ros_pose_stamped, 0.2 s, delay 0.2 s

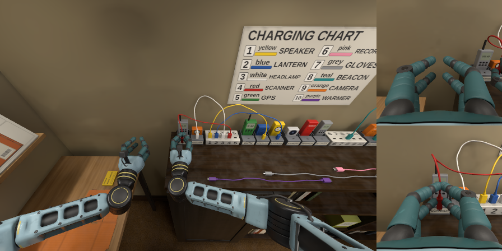R 575 30 92, 100 -1 4, -1 -100 2, 0, tips 18 -2 130, 19 7 131, -19 12 130, -19 -10 130. L 531 203 110, 100 0 0, 0 -100 0, 13, tips 19 15 131, 19 -14 131, -19 -15 131, -19 14 131. Base. Head 0 43. Camera 136 2 575, 73 0 -68, 0 -100 0
right_pose: {position: {x: 0.5752, y: 0.0299, z: 0.0918}, orientation: {x: 0.692, y: 0.003, z: 0.722, w: 0.010}}
right_gripper: {position: 0.0000}
right_thumb: {thumb_x: 0.0183, thumb_y: -0.0021, thumb_z: 0.1304}
right_index: {index_x: 0.0186, index_y: 0.0070, index_z: 0.1313}
right_middle: {middle_x: -0.0186, middle_y: 0.0118, middle_z: 0.1303}
right_ring: {ring_x: -0.0186, ring_y: -0.0105, ring_z: 0.1302}
left_pose: {position: {x: 0.5307, y: 0.2027, z: 0.1095}, orientation: {x: 0.707, y: -0.001, z: 0.707, w: 0.002}}
left_gripper: {position: 0.0129}
left_thumb: {thumb_x: 0.0188, thumb_y: 0.0150, thumb_z: 0.1312}
left_index: {index_x: 0.0186, index_y: -0.0141, index_z: 0.1306}
left_middle: {middle_x: -0.0186, middle_y: -0.0147, middle_z: 0.1309}
left_ring: {ring_x: -0.0186, ring_y: 0.0144, ring_z: 0.1311}
base: {forward: 0.0000, left: 0.0000, turn_left: 0.000}
head: {pan: 0.001, tilt: 0.750}

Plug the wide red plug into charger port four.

right_pose: {position: {x: 0.6169, y: 0.0298, z: 0.0880}, orientation: {x: 0.694, y: 0.004, z: 0.720, w: 0.008}}
right_thumb: {thumb_x: 0.0184, thumb_y: 0.0247, thumb_z: 0.1109}
right_index: {index_x: 0.0186, index_y: -0.0334, index_z: 0.0983}
right_middle: {middle_x: -0.0186, middle_y: -0.0264, middle_z: 0.1024}
right_ring: {ring_x: -0.0186, ring_y: 0.0274, ring_z: 0.1024}
left_pose: {position: {x: 0.5303, y: 0.2032, z: 0.1098}, orientation: {x: 0.707, y: -0.001, z: 0.707, w: 0.001}}
left_gripper: {position: 0.0130}
left_thumb: {thumb_x: 0.0189, thumb_y: 0.0147, thumb_z: 0.1305}
left_index: {index_x: 0.0186, index_y: -0.0142, index_z: 0.1306}
left_middle: {middle_x: -0.0186, middle_y: -0.0150, middle_z: 0.1308}
left_ring: {ring_x: -0.0186, ring_y: 0.0137, ring_z: 0.1312}
base: {forward: 0.0000, left: -0.0001, turn_left: 0.000}
head: {pan: 0.002, tilt: 0.750}
